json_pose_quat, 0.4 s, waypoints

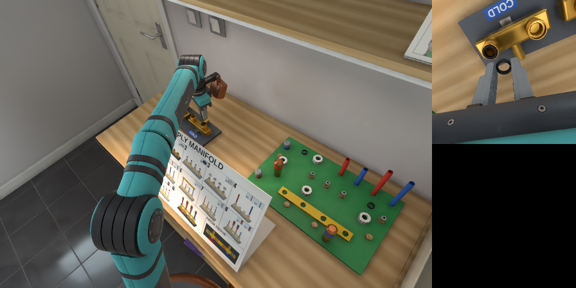R 634 480 107, 1 0 -100, 18 98 0, 20. Base. Camera 269 -177 833, 32 54 -78, 76 -64 -13
{"arm": {"position": [0.634, 0.480, 0.107], "rotation": [0.003, 0.091, 0.996, -0.001], "gripper": 0.020}, "base": [0.000, 0.000, 0.000]}

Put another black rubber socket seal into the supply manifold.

{"arm": {"position": [0.614, 0.537, 0.108], "rotation": [0.002, 0.091, 0.996, 0.002], "gripper": 0.012}}
